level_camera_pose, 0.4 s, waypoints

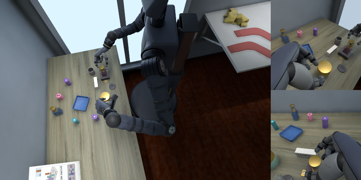R -277 975 663, 8 73 -67, -99 0 -12, 30, tips 15 16 124, 15 78 125, 6 44 74, -10 41 66, -21 40 59. L -193 872 350, 16 78 61, 97 0 -26, 15, tips 15 -26 124, 15 -68 126, 6 -44 74, -10 -40 66, -21 -39 59. Base. Camera 1107, -3 90 43, 100 3 0
R431744416508573433401500488030t500500500i500500500m500500500r500500500l500500500 L452718338516578561597500474015t500500500i500500500m500500500r500500500l500500500 B500500500

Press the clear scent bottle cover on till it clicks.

R437743417l500499501
